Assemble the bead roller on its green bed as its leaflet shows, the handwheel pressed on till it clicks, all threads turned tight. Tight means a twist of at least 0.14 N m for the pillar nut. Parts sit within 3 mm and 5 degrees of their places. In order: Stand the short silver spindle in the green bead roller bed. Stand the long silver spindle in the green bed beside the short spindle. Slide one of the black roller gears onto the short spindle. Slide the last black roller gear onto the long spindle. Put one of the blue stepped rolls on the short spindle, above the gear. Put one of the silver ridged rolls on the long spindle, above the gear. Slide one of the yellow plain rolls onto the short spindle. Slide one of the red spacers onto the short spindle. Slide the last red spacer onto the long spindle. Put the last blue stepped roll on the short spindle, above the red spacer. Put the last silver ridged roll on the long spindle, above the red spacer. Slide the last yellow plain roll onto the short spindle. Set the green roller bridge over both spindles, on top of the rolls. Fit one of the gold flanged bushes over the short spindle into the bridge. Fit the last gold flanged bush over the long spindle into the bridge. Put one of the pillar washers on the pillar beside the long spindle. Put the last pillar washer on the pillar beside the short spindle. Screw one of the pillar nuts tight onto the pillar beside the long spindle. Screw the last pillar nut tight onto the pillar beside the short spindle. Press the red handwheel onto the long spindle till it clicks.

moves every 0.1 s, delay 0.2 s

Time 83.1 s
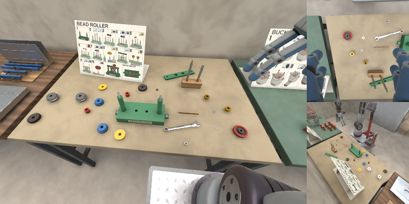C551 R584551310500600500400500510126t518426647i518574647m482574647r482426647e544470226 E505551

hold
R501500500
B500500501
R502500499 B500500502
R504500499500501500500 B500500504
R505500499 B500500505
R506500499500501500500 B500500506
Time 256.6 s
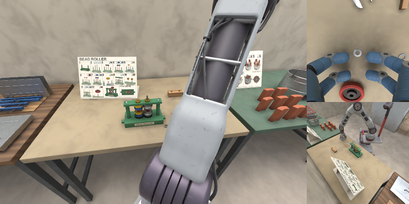C537 R577633384500600500485500599027t519479631i518522631m482521631r482479631e547495336 E444537

hold
Rr500499500
hold
Rt500501501i500499501m500499501r500501501
Rt500504501i500496501m500496501r500504501
Rt500505500
Ri500495500m500495500r500505500
Rt500503500i500495500m500495500r500505500
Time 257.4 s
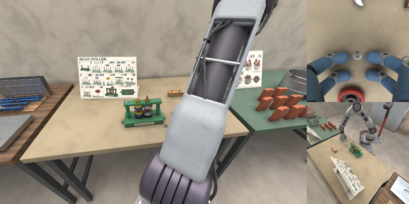C537 R577634384500600500485500599022t519481631i518519630m482519630r482481631e548495336 E444537

Rt500502500i500495500m500495500r500505500
Rt500502500i500496500m500495500r500505500
Rt500503500i500496500m500496500r500505500
Rt500503501i500496501m500496501r500504501
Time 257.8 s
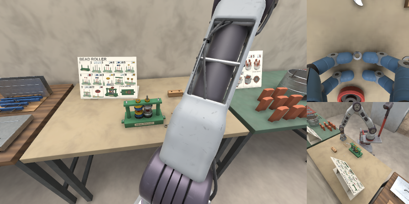C537 R577634384500600500485500599013t519485630i518514630m482514630r482486630e548495336 E444537

Rt500503501i500496501m500496501r500504501
Rt500499501i500501501m500496501r500504501
Ri500501500m500495500r500505500
Rt500501499i500497499m500499499r500501499
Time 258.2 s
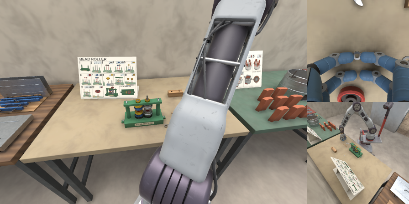C537 R577634384500600500485500599009t519487631i518512631m482509631r482491631e548495336 E444537

Rt500504498i500494497m500496497r500504497
Rt500505498i500492497m500495497r500505497
R500499500r500505497
R499494500
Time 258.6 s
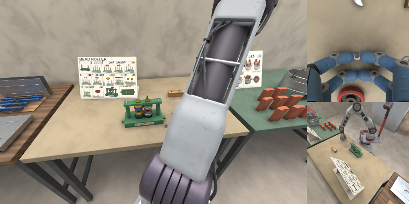C537 R577634384500600500485500599009t519487630i518512630m482506629r482494630e548495336 E444537

R496486500
R490478500
R477471500
R465467500
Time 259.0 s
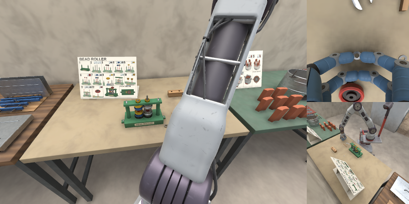C537 R575629384500600500485500599009t519487631i518511631m482506629r482494629e545492333 E444537

R455465500
R450465500
R447467500500500500500
R447468500
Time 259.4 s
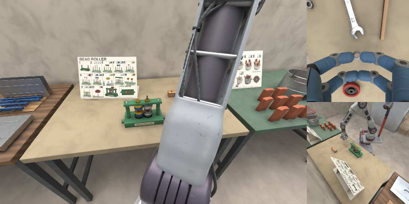C537 R558614385500600500485500599009t519487631i518511631m482506629r482494629e532483324 E444537

R447469500
R446469500
R445470500
R447471500
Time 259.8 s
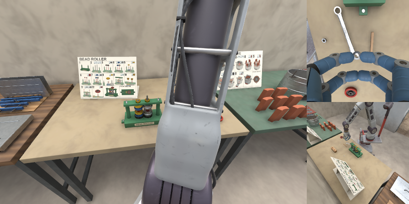C537 R535601385501600500485500599009t519487631i518511631m482506629r482494629e519477314 E444537

R452474501
R460478501
R472485500
R483491500
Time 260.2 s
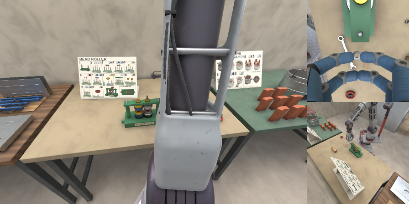C537 R515590385501600500485500599009t519487631i518511631m482506629r482494629e512474306 E444537

R492497500
R497499500
hold
hold
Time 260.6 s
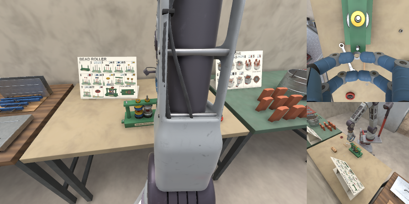C537 R510587385500600500485500599009t519487631i518511631m482506629r482494629e511474305 E444537

R501506501
R501512501
R500517501
R500518501
R500516501
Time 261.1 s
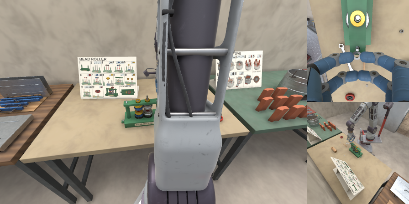C537 R510591385500600500485500599009t519487631i518511631m482506629r482494629e511474308 E444537

R500512500
R500510500
R500509500
R500506500
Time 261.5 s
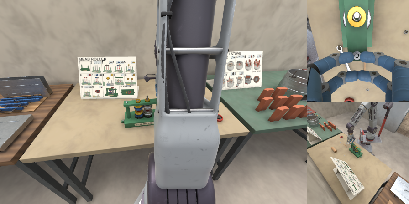C537 R510597385500600500485500599009t519486631i518511631m482506629r482494629e511475311 E444537

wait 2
Rt500504498i500494497m500497498r500503498
Rt500501499i500498499m500499499r500501499
Rt500499500i500501500m500501500r500499500
hold
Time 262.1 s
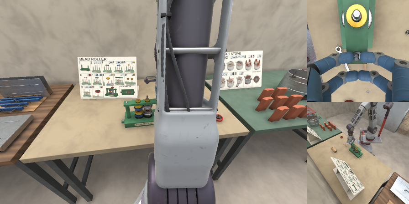C537 R510599385500600500485500599009t519486631i518511631m482506629r482494629e511476312 E444537

Rt500499500i500502500m500501500r500499500
Rt500498500i500502500m500501500r500499500
Rt500496500i500504500m500503500r500497500
Rt500494500i500507500m500509500r500491500
Rt500493500i500508500m500512501r500488501
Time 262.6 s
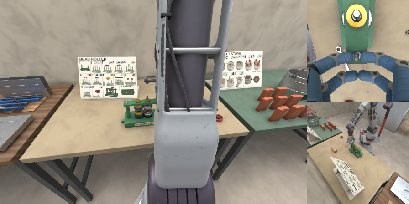C537 R510599385500600500485500599012t519485631i518513631m482508630r482492630e511476312 E444537

hold
Rr500493501
Rm500503500r500497500
hold
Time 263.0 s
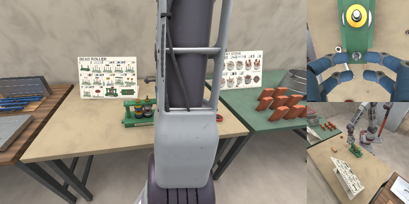C537 R510599385500600500485500599026t519478631i518520631m482519631r482481631e511476312 E444537

hold
Rt500501500
R500499500t500502500
R500498500
R500494500
R501490501
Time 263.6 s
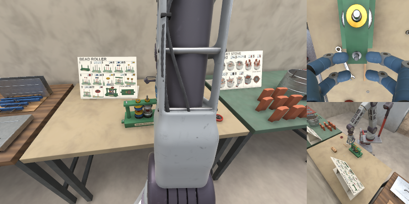C537 R510599385500600500485500599027t519478631i518521631m482521631r482479631e511476312 E444537

R507489503
R516492505
R528500509
R539509513
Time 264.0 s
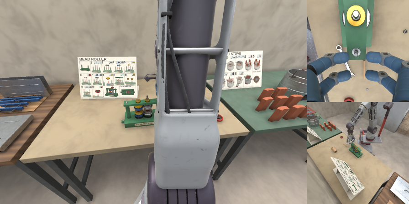C537 R512595386500600500485500599026t519479631i518521631m482521631r482479631e512475310 E444537

R547517515
R551521516
R553523517
R553525517
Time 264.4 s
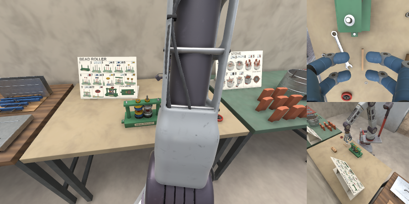C537 R529599391500600500485500599026t519479631i518521631m482521631r482479631e519479319 E444537

R552526517
R551526517
R551526517
R549527516
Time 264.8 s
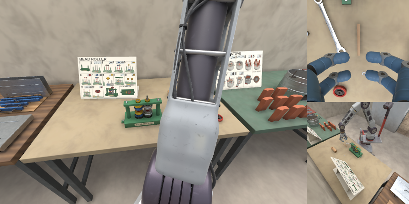C537 R551610398499600500485500599026t519479631i518521631m482521631r482479631e530487332 E444537

R544524514
R536520512
R525514508
R515509505
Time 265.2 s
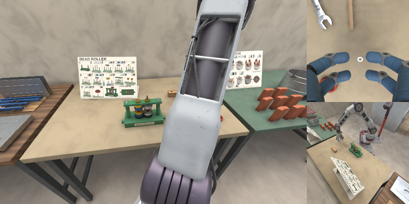C537 R571620405499600500485500599026t519479631i518521631m482521631r482479631e542496341 E444537

R507503503
R502501501
hold
hold
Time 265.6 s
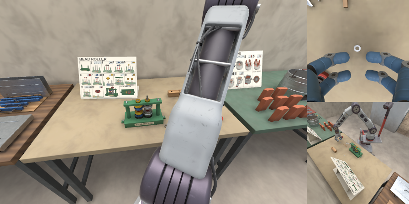C537 R577624407500600500485500599026t519479631i518521631m482521631r482479631e544499343 E444537

R500506499
R500513499500501500500
R500519499
R500522499
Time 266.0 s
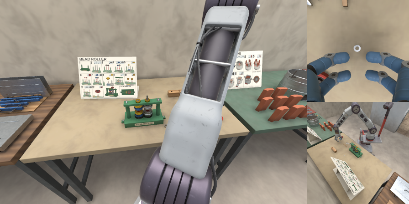C537 R577626407500600500486500599026t519479631i518521631m482521631r482479631e545500344 E444537

R500520499
R500514500
R500507500
hold
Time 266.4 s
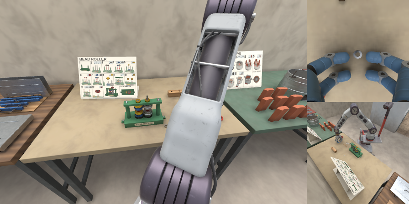C537 R577634406500600500486500599026t519479631i518521630m482521630r482479630e547504347 E444537

hold
Rt500503500i500497500m500497500r500503500
Rt500504500i500495500m500495500r500505500
Rt500504500
Rt500503500i500496500m500496500r500504500
Rt500503501i500496501m500496501r500504501
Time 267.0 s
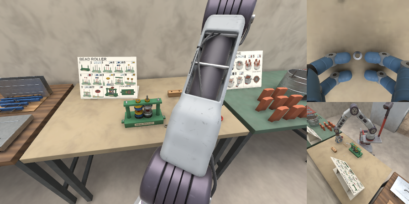C537 R577634406500600500486500599019t519482630i518517630m482517630r482483630e547504347 E444537

Ri500496501m500496501r500504501
Rt500503501i500496501m500496501r500504501
Rt500503500i500495500m500495500r500505500
Rt500504500i500495500m500495500r500505500
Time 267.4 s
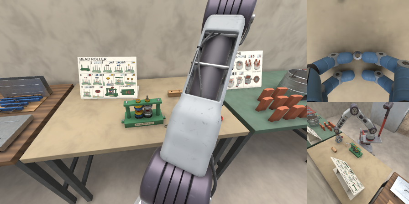C537 R577634406500600500486500599012t519485631i518513630m482513631r482487631e547504347 E444537

Rt500499500i500500501m500495500r500505500
Rm500495500r500505500
Rt500500499i500499500m500499500r500501500
Rt500503499i500496498m500497498r500503498
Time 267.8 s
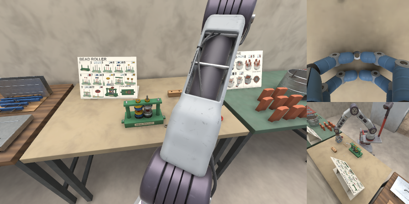C537 R577634406500600500486500599009t519486630i518512631m482507631r482493631e547504347 E444537

Rt500505498i500493496m500495496r500505496
R500500499i500493497m500495497
R500496500
R496489499r500504498
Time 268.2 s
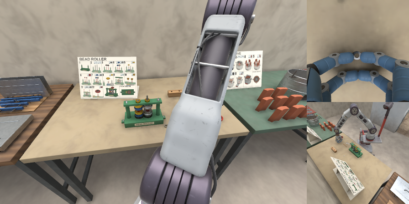C537 R577634406500600500486500599009t519487630i518512630m482506629r482494629e547504347 E444537

R491481498
R480474495
R466469492
R454466488
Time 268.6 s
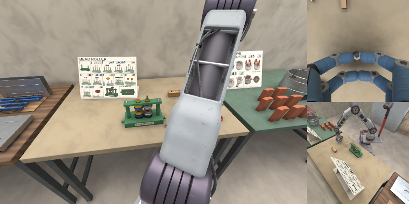C537 R573627405500600500486500599009t519486631i518511631m482506629r482494629e543499343 E444537

R448466486
R446467486
R445469487
R444470486
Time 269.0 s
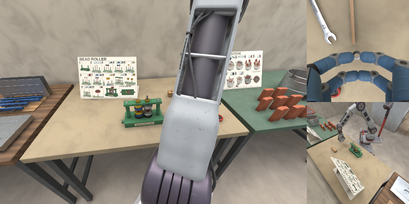C537 R552613400500600500486500599009t519486631i518511631m482506629r482494629e529487332 E444537

R443471486
R443471486
R443473485
R442474485
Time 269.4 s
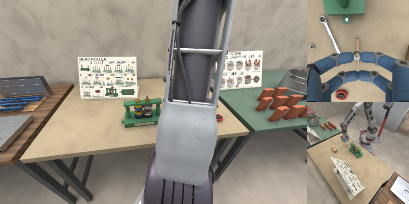C537 R528600394501600500486500599009t519486631i518511631m482506629r482494629e517479320 E444537

R441475486
R441476486
R441478485
R440481485
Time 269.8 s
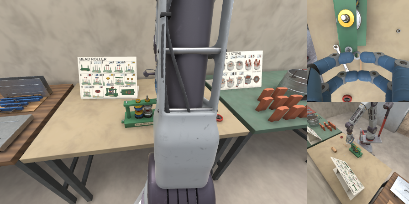C537 R503589388501600500486500599009t519486631i518511631m482506629r482494629e509475309 E444537

R439485485
R442492486
R449501488
R464509492
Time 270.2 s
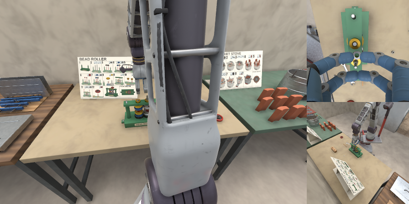C537 R478583381501600500486500599009t519486631i518511631m482506629r482494629e503473303 E444537

R481513496
R493511498
R498506500
R500502500501500500500
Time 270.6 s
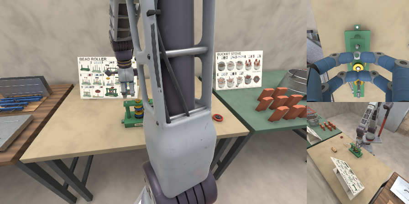C537 R468587379500600500486500599009t519486631i518511631m482506629r482494629e500474305 E444537

hold
hold
R500505500
R501511500
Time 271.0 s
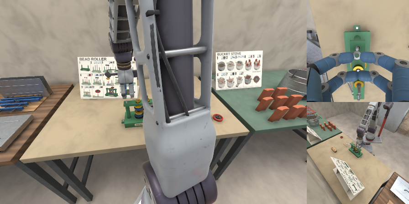C537 R468588379500600500486500599009t519486631i518511631m482506629r482494629e500474305 E444537

R501517500
R501518501
R500515501
R500511500
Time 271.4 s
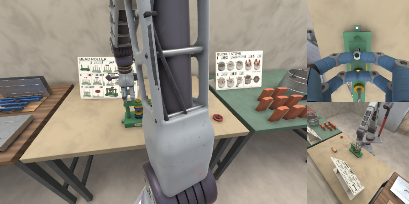C537 R468594379500600500486500599009t519486631i518511631m482506629r482494629e498475308 E444537

R500510500
R500509500
R500505500
hold
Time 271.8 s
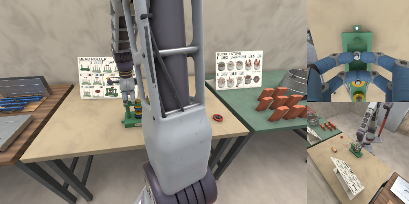C537 R468598379501600500486500599009t519486631i518511631m482506629r482494629e497476311 E444537

hold
R500500500t500504498i500495498m500497499r500503499
Rt500501499i500498499m500499499r500501499
Rt500499500i500501500m500501500r500499500
hold
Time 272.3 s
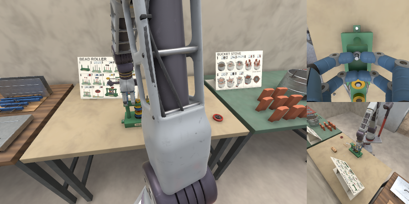C537 R468599379500600500486500599009t519487631i518512631m482506629r482494629e497476311 E444537

Rt500498500i500502500m500501500r500499500
Rt500497500i500504500m500506500r500494500
Rt500494500i500506500m500510501r500490501
Rt500493500i500508500m500512501r500488501
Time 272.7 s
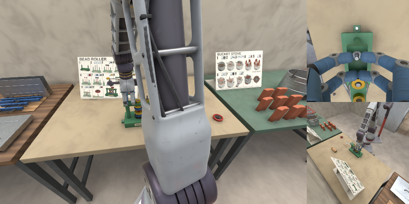C537 R468599379500600500486500599011t519485631i518513631m482508630r482492630e497476311 E444537

Rt500496500i500506500
Rt500499500i500503500
hold
hold
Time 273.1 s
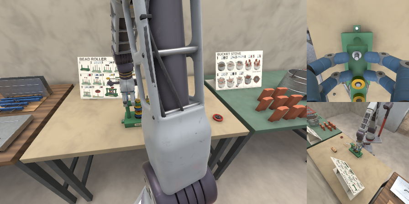C537 R468599379500600500486500599025t519479631i518520631m482519630r482481630e497476311 E444537

hold
R500499500
R500498500
R500493500
R501487500500499500500
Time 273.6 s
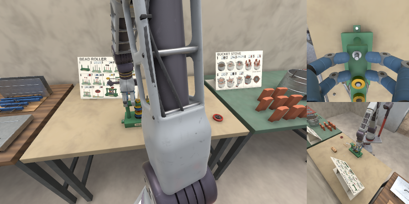C537 R468598379500600500486500599025t519479631i518520631m482520631r482480631e497476311 E444537

R507478498500494500500
R516474495499488500500
R531476491499477500500
R544485489500468500500
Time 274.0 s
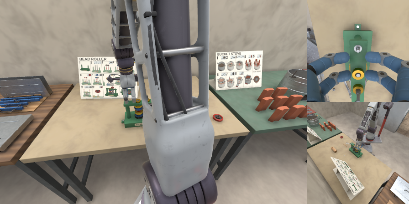C537 R472590378500600500478500597025t519479631i518520631m482520631r482480631e501474305 E444537

R552494487500463500500
R553502486499461499500
R553509485499460499500
R553513486500459499500
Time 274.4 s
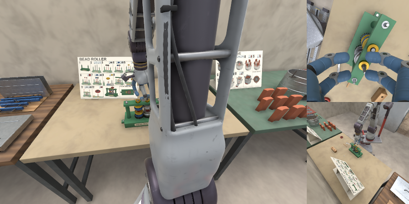C537 R492587373500600500433500574025t519479631i518520631m482520631r482480631e508472295 E444537

R553518486500459499500
R553522486500460499500
R552528486499461499500
R550532487499462499500
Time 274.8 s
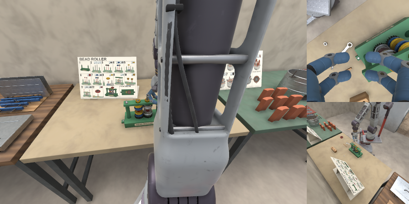C537 R514594367500600501403499525025t519479631i518520631m482520631r482480631e512471293 E444537

R546538489500465499500
R541543490500469499500
R531544492500477499500
R520540495500485499500
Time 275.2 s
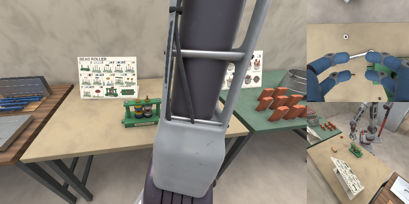C537 R533609362500600500403500475025t519479631i518520631m482520631r482480631e518473303 E444537

R510530498500492499500
R504519499500496500500
R501509499
hold
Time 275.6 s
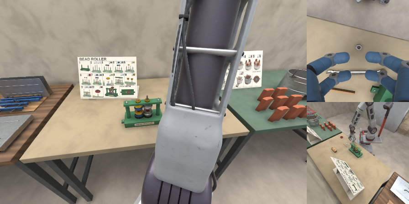C537 R539622360500600500408500461025t519479631i518520631m482520631r482480631e524477314 E444537

hold
hold
R500501501500504499500
R500502501500510500500
R501506501500518500500
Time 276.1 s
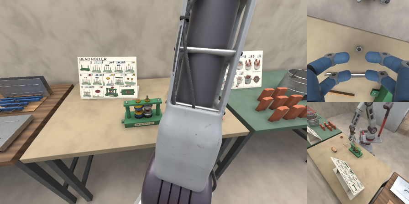C537 R539622360500600500408500461025t519479631i518520631m482520631r482480631e524478315 E444537

R502509502500524500500
R501516502500524500500
R501520501500520500500
R501520500500512500500
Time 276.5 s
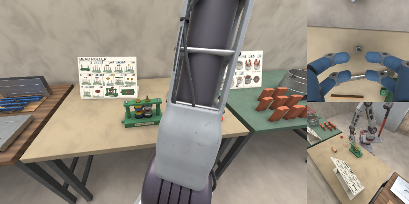C537 R539625361500600500401500488025t519479631i518520631m482520631r482480631e526480319 E444537

R501516500
R500509500
hold
hold
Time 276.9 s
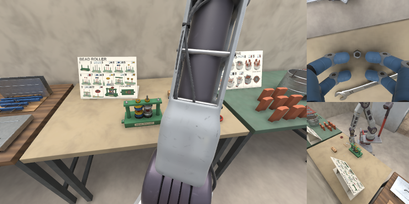C537 R540633361500600500400500502025t519479631i518520631m482520631r482480631e528483326 E444537

hold
Rt500504500i500496500m500497500r500503500
Rt500506500i500495500m500495500r500505500
Ri500495500
Rt500504500i500495500m500495500r500505500
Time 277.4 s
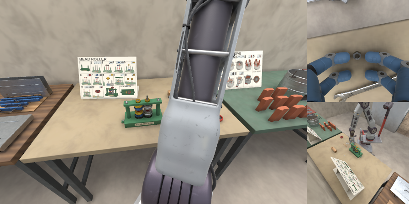C537 R540633361500600500400500502019t519482631i518518631m482518631r482482631e528483326 E444537

Ri500495500m500495500r500505500
Rt500502500i500495500m500495500r500505500
Rt500503500i500494500m500495500r500505500
Rt500499500i500499500m500495500r500505500
